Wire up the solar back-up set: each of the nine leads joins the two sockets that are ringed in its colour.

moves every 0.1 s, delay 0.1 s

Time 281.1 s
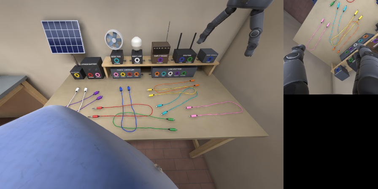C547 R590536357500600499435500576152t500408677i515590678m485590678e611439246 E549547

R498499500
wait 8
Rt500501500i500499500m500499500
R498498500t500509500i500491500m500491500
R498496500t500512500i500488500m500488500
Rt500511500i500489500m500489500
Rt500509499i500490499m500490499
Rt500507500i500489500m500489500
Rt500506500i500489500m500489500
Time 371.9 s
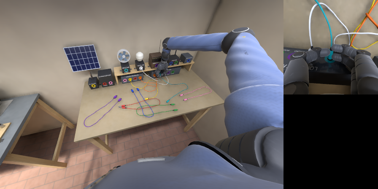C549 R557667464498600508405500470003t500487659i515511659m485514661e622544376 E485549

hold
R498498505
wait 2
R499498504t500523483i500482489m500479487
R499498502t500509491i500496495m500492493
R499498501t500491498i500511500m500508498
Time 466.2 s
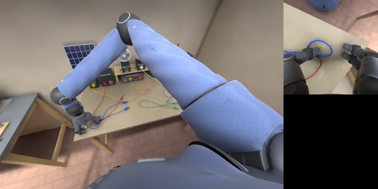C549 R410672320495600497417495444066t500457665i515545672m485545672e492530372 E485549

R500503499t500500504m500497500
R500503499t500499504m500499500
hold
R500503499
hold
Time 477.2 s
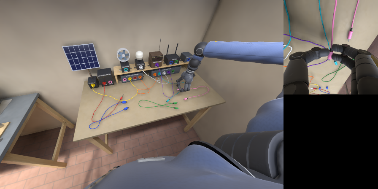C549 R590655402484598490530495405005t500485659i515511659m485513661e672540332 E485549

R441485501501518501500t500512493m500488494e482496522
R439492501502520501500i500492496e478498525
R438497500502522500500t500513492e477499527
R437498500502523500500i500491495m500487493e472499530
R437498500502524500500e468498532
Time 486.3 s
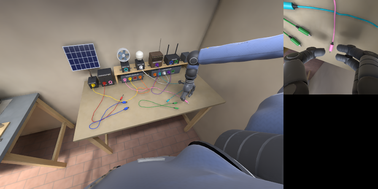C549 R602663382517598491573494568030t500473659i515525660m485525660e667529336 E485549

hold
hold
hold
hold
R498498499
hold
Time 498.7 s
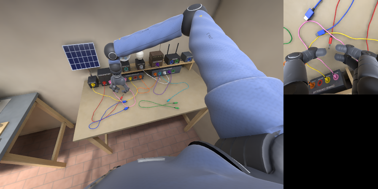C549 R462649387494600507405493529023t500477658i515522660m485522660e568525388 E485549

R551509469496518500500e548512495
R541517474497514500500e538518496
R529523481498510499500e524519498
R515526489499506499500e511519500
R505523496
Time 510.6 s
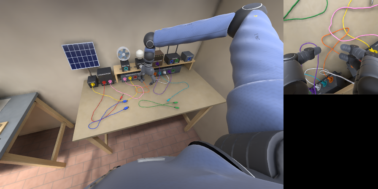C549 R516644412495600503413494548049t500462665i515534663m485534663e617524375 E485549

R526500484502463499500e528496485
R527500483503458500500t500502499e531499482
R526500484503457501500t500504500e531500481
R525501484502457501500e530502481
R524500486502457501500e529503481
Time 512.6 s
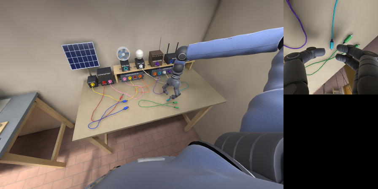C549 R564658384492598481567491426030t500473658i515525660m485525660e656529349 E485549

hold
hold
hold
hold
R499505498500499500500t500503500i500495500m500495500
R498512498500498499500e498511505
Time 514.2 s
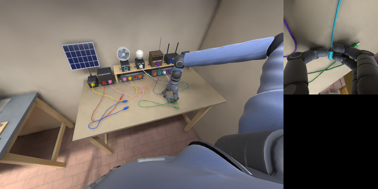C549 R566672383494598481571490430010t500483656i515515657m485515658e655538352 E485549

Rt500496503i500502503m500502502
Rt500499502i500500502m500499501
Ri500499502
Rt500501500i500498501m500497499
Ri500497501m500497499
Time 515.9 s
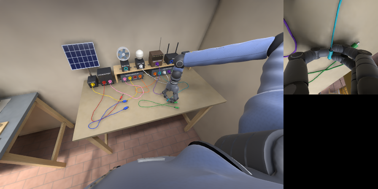C549 R566671383494598481571490430005t500484657i515512659m485512660e655538352 E485549

R494473500t500508496i500493497m500492496
R491464500500504500500t500509495i500493497e502487496
R488457501500510500500t500510495m500491496e504483494
R482452504500517500500i500492497e503484495
R473452506500523500500t500511494i500492496m500490495e499486499
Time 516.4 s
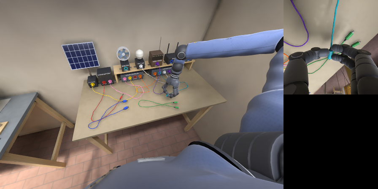C549 R561653384492598482563491423005t500485658i515511659m485512660e656532349 E485549

R463458510501528500500i500491496e490486506
R453469512501531500500t500512493i500491495m500489494
R445479514501533500500i500490495
R443489515501535500500t500513493m500488494
R442493515501537500500e467497526
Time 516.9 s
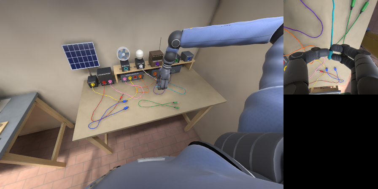C549 R538637392485598491512493401004t500485658i515510660m485512660e648525355 E485549

R443494514501538500500t500514492i500489494m500487493
R442493514501538500500
R441494514501538500500t500515491i500488494m500486493
R441494514502537500500e448496527
R441494515502535499500t500516490i500488493m500485492e442493526
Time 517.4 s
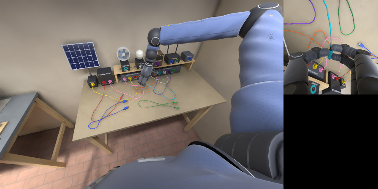C549 R506634400484599504444494418004t500485659i515510660m485512661e625523371 E485549

R443494517501532499500e439497524
R445495521501529500500t500517489i500487492m500484491e439501521
R452496527501524500500e445501516
R464498534501518500500t500518489i500486492e455501511
R476499538501512500500e464491505
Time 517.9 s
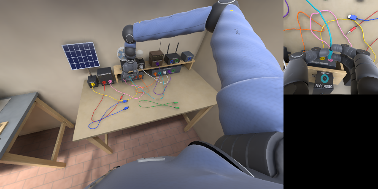C549 R478632413490599512409496458004t500485659i515510660m485512661e592520383 E485549

R486500538t500519488i500485492m500483490e473488502
R491499533
R494498526t500520487i500484491m500482489
R496499518t500521486i500484490m500481489
R497499508t500520486
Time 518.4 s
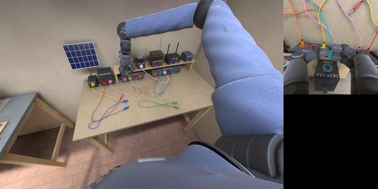C549 R472633431492599512406496465003t500485659i515509660m485512661e578517385 E485549

hold
hold
Ri500485491
R499497500499502499500
R498494505496504498500
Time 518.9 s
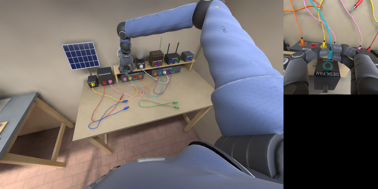C549 R471633433492599513406497465003t500485659i515509660m485512661e577517386 E485549

R497493508495505498500
R497495508497503499500
R497497507
R499498506
R499499505
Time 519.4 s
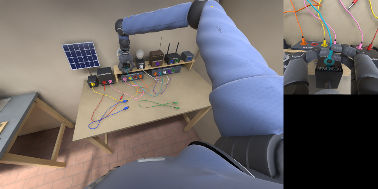C549 R470631437494600508405496470003t500485659i515509660m485512661e571517386 E485549

R498498505
R497498505
R497498505t500521485i500484490m500480488
R497498508t500524483i500482488m500478486
R497498509t500526481i500480487m500476485
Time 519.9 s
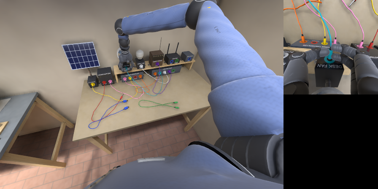C549 R469631440494600508405497470003t500485659i515509660m485512662e569518387 E485549

R497498508t500527480i500479486m500475484e492498500
R498498505e494498500
Re496502501
R498498505
hold
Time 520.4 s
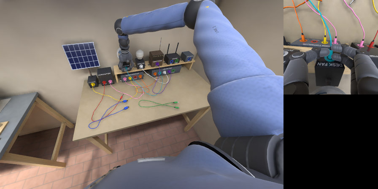C549 R469631442494600508405497470003t500486659i515510660m485513662e567518387 E485549

R498498504500500500500t500524481i500481487m500477485
R499498503t500511491i500493493m500490491
R499498501t500494498i500510498m500507497
R500498500t500486499i500517500m500514498
R500497498t500484500i500519501m500516499
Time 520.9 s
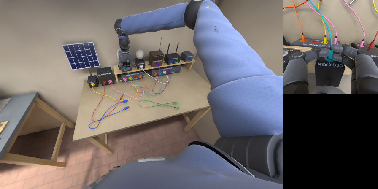C549 R469632442494600507405497470007t500484657i515513658m485515659e568518387 E485549

Rt500488502i500512502m500515501
R499497496t500496501i500504501m500510501
Rm500502500
R500494496t500501500m500497501
R501485492
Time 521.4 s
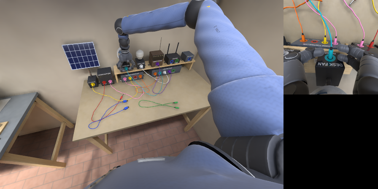C549 R470631441494600508405497470036t500471659i515527660m485531660e568517386 E485549

R504479482500501500500
R508481469500502500500m500499500e516483494
R514488458500505500500e521477491
R521494450500511500500e529485492
R530501450500516500500e538499494
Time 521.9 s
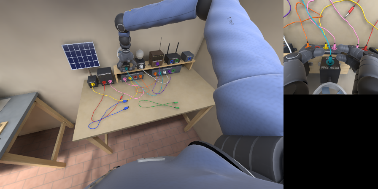C549 R475623426494599509403497476034t500471659i515527660m485528660e576508383 E485549

R540507455500520501500e544506493
R546511462500523501500e545507491
R550512466500524500500e540496488
R551513468500526499500e538495487
R551513468501528500500e540504487
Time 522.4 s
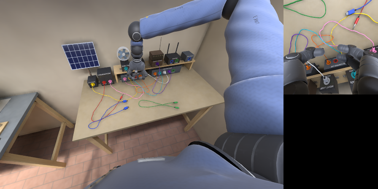C549 R498628404497599513401495516034t500471659i515527660m485528660e599507378 E485549

R552514469501529500500
R553513470500529499500
R552514470500529499500e535513487
R552514469501529498500e536512486
R551512469501529498500e536512484
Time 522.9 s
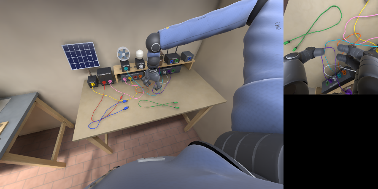C549 R527636388505599514425494566034t500471659i515527660m485528660e621511370 E485549

R552513469500529498500e539512481
R551513470500527498500e538514480
R552515470501525498500e541516477
R550517471501523498500
R547522472500521498500
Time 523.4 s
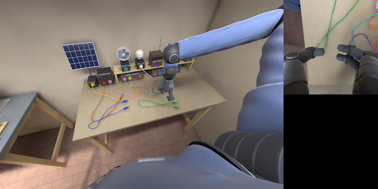C549 R556644372513598512466493594034t500471659i515527660m485528660e641518359 E485549

R538522478499516498500
R522516486500509499500
R510511492500505499500
R507510494500504499500
R507509495500503499500e514525492
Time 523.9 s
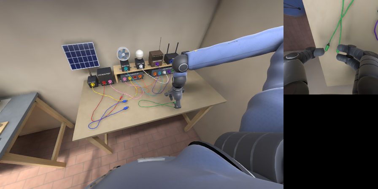C549 R571654363517598508488494599034t500471659i515527660m485528660e654527351 E485549

R509510494500503500500e521537486
R511513493500503500500e515524488
R510515493e509507492
R504509496e503502496
R501502497e503502496
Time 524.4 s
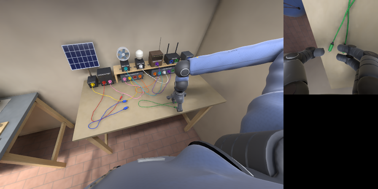C549 R575661361517598507492494600034t500471659i515527660m485528660e659537347 E485549

Re505501495
hold
R499500499t500503500i500496500m500496500
R499504501501501500500t500505500i500495500m500495500
R499509502501502500500i500495500m500495500
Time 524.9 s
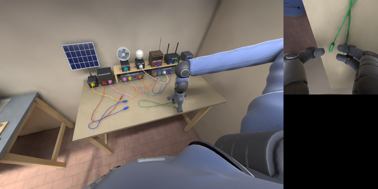C549 R576662361517598507492494600031t500472659i515526660m485526660e659537347 E485549

R499513502500502500500t500504500m500496500
R500514502t500500499i500498499m500498499
R500513500500501500500t500505496i500494497m500494497
R499511499t500500499i500498499m500498499
R499507499t500505498i500495498m500495498
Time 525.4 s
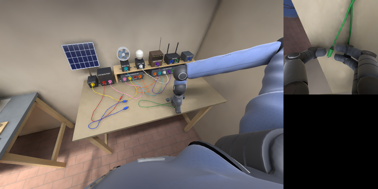C549 R576670362518598507495494600019t500478657i515519659m485520659e658541349 E485549

R499504499t500499502i500502501m500502501
R499501499
Ri500504503m500503502
Ri500504503
R500500499t500498502i500505503
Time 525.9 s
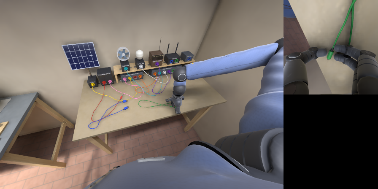C549 R576671362517598507495494600018t500479657i515518658m485520659e658542349 E485549

Rt500498502i500505503
Rt500504501i500498502m500495500
hold
Rt500504501m500495500
Rt500504500i500496501m500495500
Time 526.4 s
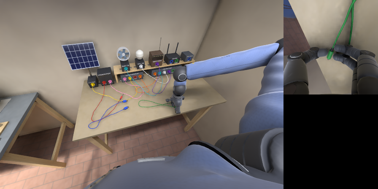C549 R576671362517598507495494600013t500482658i515518659m485517660e658542349 E485549

Rm500496500
Rt500503500i500496501
Rt500499500i500500501m500499499
Rt500509494i500493497m500491495
Rt500515490i500488494m500486492
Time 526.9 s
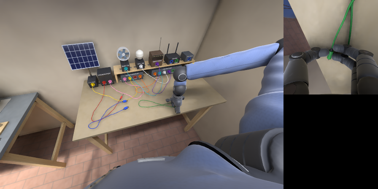C549 R576671362517598507495494600008t500484658i515515659m485513660e658542349 E485549

R499500498t500513492i500490496m500488494
hold
Rt500514492i500491496m500487494
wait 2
Rt500513493i500491497
Rt500511494i500492497m500489495
Rt500510494i500493497
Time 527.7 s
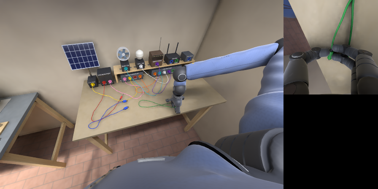C549 R576671362517598507495494600004t500486658i515512658m485513660e658542349 E485549

Rt500509495i500494498m500490496
Rt500508495i500495498m500491496
Rt500507496i500496499m500492497
hold
R500498499t500511494i500493497m500490495
R500492501t500518488i500487493m500483490
R501484503t500520487i500485492m500482490e505491494
R502474505501499499500t500518488i500487493m500483490
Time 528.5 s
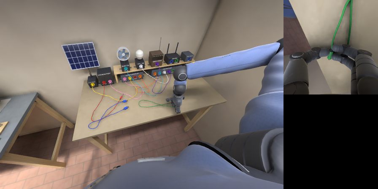C549 R576669362517598507495494600004t500486658i515512659m485513660e658542349 E485549

R503467510501497499500t500519488i500487493
R505461518500490500500t500520486i500485492m500481489
R509462527500483500500t500522485i500484491m500480488
R514469538500476500500t500522484m500479488e521493475
R517477546501472500500i500483490m500479487e518494476
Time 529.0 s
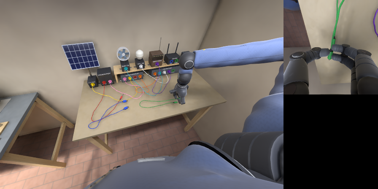C549 R580651373515598511476493597004t500486659i515511659m485513661e664535342 E485549

R517487547501470500500t500523483m500478487e517497478
R517494545501470500500e515504481
R517497545502469500500e513508483
R516497544502469500500t500524482i500482489m500477486
R516497543501469501500
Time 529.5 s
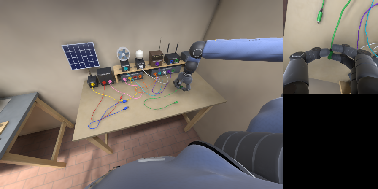C549 R589647399506598518427492568003t500486659i515511659m485513661e672533331 E485549

R517498544501468501500t500525481i500481489m500476485
R517498545501467501500e503502496
R517498546501467501500e498499503
R517498550501466501500e492497511
R516502553501467501500e485495520
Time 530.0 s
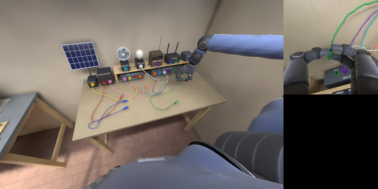C549 R599646425493598517401490514003t500486659i515511659m485513661e673535330 E485549

R512508555501469501500
R507515553501472500500
R499523545501479500500
R493525538501486500500
R491522534
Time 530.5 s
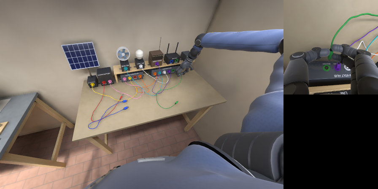C549 R603655453483598510407488465003t500486659i515511659m485513661e659533346 E485549

R490516530
R490509525
R493503517
R496500507
Rt500523484i500484490m500478487
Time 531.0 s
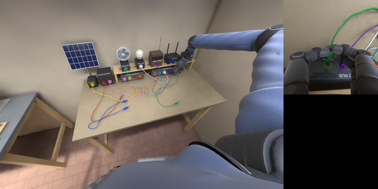C549 R599661467483598510408488462003t500486659i515511659m485513661e646536359 E485549

R499498498501500500500t500520486i500486492m500481489
Rt500520487
hold
hold
R498498501499501499500
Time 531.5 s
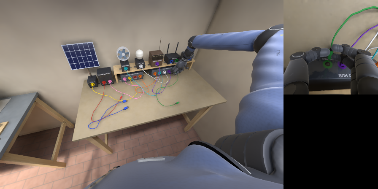C549 R599662467483598511408488462003t500486659i515511659m485512661e646537359 E485549

R498498505497502499500
R496498508497502499500
R496498508498501499500
R497498507
R498498505
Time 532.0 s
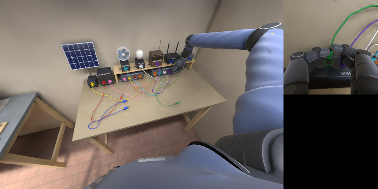C549 R598662470485599507407488464003t500486659i515511659m485512661e640537363 E485549

R498498504
R498498505
R497498506
R496498506
R496498507t500522484i500484490m500479487
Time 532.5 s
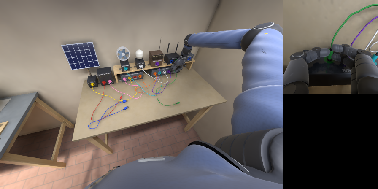C549 R597662474485599507407488465003t500486659i515511659m485513661e636537366 E485549

R496497509t500524482i500482489m500477486
R496497508t500526480i500480488m500475484
R497497505
R497497505
hold
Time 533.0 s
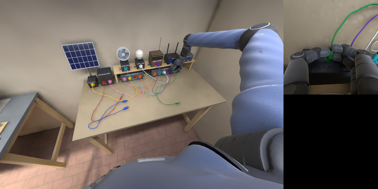C549 R597662476485599507407488465003t500487659i515511659m485513662e634538368 E485549

hold
hold
R497497504i500481488
R498497502t500518486i500488492m500483489
R498498501t500501495i500502498m500499495
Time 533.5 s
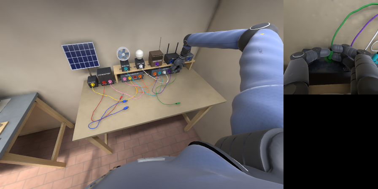C549 R597662476485599507407489465003t500487659i515511659m485513662e634538368 E485549

R498498500t500489501i500513501m500511499
R498497499t500486501i500514501m500513499
R499497498t500485503i500514502m500513501
R500497497t500494500i500506501m500506500
R500495496t500499499i500501500m500501500
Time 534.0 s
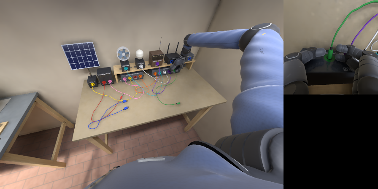C549 R597662475485599507407488465027t500474660i515524660m485524660e635538367 E485549

R501487494t500502499i500499500
R502479489
R505476479500501500500e517490487
R508477468500503500500e527490479
R510480456500509500500e538495469
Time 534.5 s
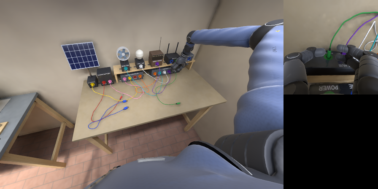C549 R598655470485599508407489465029t500474659i515525660m485525660e641534362 E485549

R508483447500516500500e543499462
R502488442500522500500e542504460
R496491440500526500500e537508462
R490495440500529500500e530510467
R486497440500531499500e523509473
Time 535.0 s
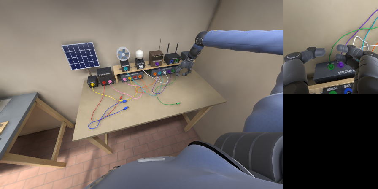C549 R600647440490598515401490502029t500474659i515525660m485525660e664533341 E485549

R484499441500532499500e516507480
R483499443499533499500e510504487
R483499443499533499500e505503493
R483499443499532499500e502501497
R484501443499531499500
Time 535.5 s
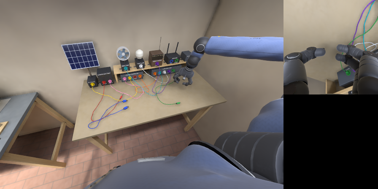C549 R592646409503598519419491558029t500474659i515525660m485525660e673536330 E485549

R483503442498530499500
R484509444498528498500
R485516449498524498500e490500515
R487522458498519499500e489502515
R490525468499514499500
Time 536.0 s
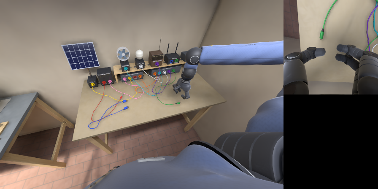C549 R585650383513598515455492589029t500474659i515525660m485525660e670536334 E485549

R494523477499508500500
R496518484499503500500
R498510491
R498502496
hold
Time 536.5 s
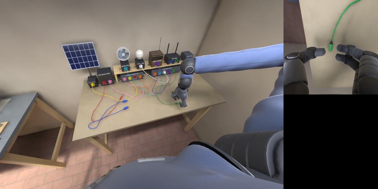C549 R583662371515598512468493594029t500474659i515525660m485525660e666539339 E485549

hold
R499505501500502500500t500502500i500498500m500498500
R498511502500504500500t500504500i500495500m500495500
R498514501499504500500t500504500
R499514501500503500500t500504500i500496500m500496500
